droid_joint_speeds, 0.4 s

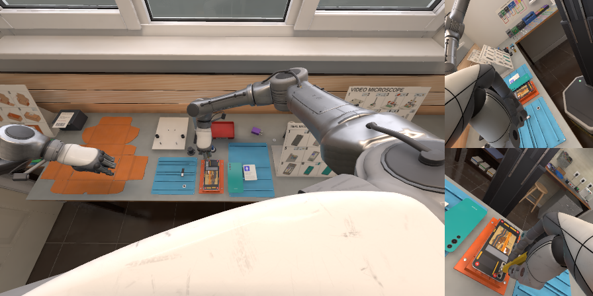R joints 62 29 -86 81 111 -72 -107, 504 -70 114, -1 4 -100, -94 34 2, 4, tips 17 38 134, 26 58 135, 8 59 135, -11 38 70. L joints 53 79 -88 96 -38 57 67, 452 300 272, -6 -16 -98, 31 94 -17, 0, tips 23 -48 87, 19 -52 135, 6 -47 80, -11 -44 71. Torso joints 911. Base. Head -18 60. Camera 120 -18 829, 47 -16 -87, -31 -95 0

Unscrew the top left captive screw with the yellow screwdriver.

[0.16, -0.37, -0.28, -0.05, -0.49, -0.69, -1.22, 1.00, 0.000, 0.000, 0.000, 0.000, 0.000, 0.000, 0.000, 0.000, 0.000, 0.000, 0.000, 0.000, 0.00, 0.00, 0.00, 0.00, 0.00, 0.00, 0.01, 1.00, 0.000, 0.000, 0.000, 0.000, 0.000, 0.000, 0.000, 0.000, 0.000, 0.000, 0.000, 0.000, 0.000, 0.000, 0.000, 0.000, 0.00, 0.00]
